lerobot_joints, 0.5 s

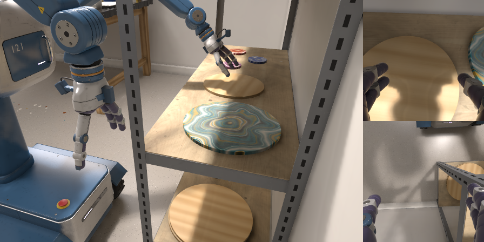R joints 150 0 97 0 -51 -90, 546 -225 711, 0 0 -100, 0 100 0, 126, tips 0 -75 146, 12 74 147, -12 74 147. L joints 133 27 78 12 -16 49, 739 400 687, 65 -7 -75, -8 -100 3, 105, tips 0 62 145, 12 -61 146, -12 -61 146. Torso joints 399. Camera 853 -623 1041, -25 82 -51, 95 30 0
{"right_j1.pos": 149.8, "right_j2.pos": 0.0, "right_j3.pos": 97.4, "right_j4.pos": 0.0, "right_j5.pos": -51.4, "right_j6.pos": -90.0, "right_grip.pos": 100, "right_thumb_x.pos": 0.0, "right_thumb_y.pos": -74.9, "right_thumb_z.pos": 145.6, "right_index_x.pos": 11.5, "right_index_y.pos": 73.6, "right_index_z.pos": 146.7, "right_middle_x.pos": -11.5, "right_middle_y.pos": 73.6, "right_middle_z.pos": 146.7, "left_j1.pos": 133.5, "left_j2.pos": 27.4, "left_j3.pos": 77.9, "left_j4.pos": 11.7, "left_j5.pos": -15.5, "left_j6.pos": 49.1, "left_grip.pos": 83, "left_thumb_x.pos": 0.0, "left_thumb_y.pos": 61.5, "left_thumb_z.pos": 145.3, "left_index_x.pos": 11.5, "left_index_y.pos": -60.8, "left_index_z.pos": 146.4, "left_middle_x.pos": -11.5, "left_middle_y.pos": -60.7, "left_middle_z.pos": 146.4, "t1.pos": 399.2}

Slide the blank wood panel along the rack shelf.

{"right_j1.pos": 149.8, "right_j2.pos": 0.0, "right_j3.pos": 97.3, "right_j4.pos": 0.0, "right_j5.pos": -51.5, "right_j6.pos": -90.0, "right_grip.pos": 100, "right_thumb_x.pos": 0.0, "right_thumb_y.pos": -74.9, "right_thumb_z.pos": 145.6, "right_index_x.pos": 11.5, "right_index_y.pos": 73.6, "right_index_z.pos": 146.8, "right_middle_x.pos": -11.5, "right_middle_y.pos": 73.6, "right_middle_z.pos": 146.8, "left_j1.pos": 121.1, "left_j2.pos": 21.1, "left_j3.pos": 67.7, "left_j4.pos": 19.4, "left_j5.pos": 6.5, "left_j6.pos": 48.0, "left_grip.pos": 84, "left_thumb_x.pos": 0.0, "left_thumb_y.pos": 61.9, "left_thumb_z.pos": 144.7, "left_index_x.pos": 11.5, "left_index_y.pos": -61.1, "left_index_z.pos": 146.3, "left_middle_x.pos": -11.5, "left_middle_y.pos": -61.1, "left_middle_z.pos": 146.3, "t1.pos": 399.3}
